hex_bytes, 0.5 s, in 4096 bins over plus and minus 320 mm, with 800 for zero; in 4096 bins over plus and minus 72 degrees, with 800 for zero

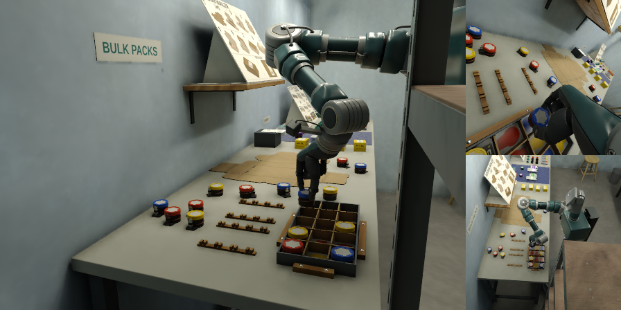R 170 282 787, -6 100 1, -24 -2 97, 23, tips 16 21 124, 15 72 125, 7 45 62, -11 43 56, -22 42 51. Base. Camera 367, -1 23 97, 100 3 0

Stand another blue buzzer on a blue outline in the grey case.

7EF7F68177FD800806EC6800800800800800800800800800800800800800800800800800800
